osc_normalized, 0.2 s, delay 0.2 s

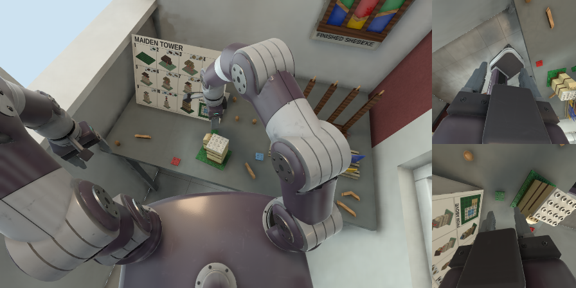R 464 -21 123, 0 0 -100, -99 -13 0, 43. L 283 345 228, 0 0 -100, 57 -82 0, 71. Base. Camera 7 -3 784, 47 -3 -88, -6 -100 0

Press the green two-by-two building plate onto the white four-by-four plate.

[0.014, -0.001, -0.122, -0.001, 0.004, -0.147, 0.09, 0.000, 0.000, 0.000, 0.000, 0.000, 0.000, -0.51, 0.000, 0.000, 0.000]
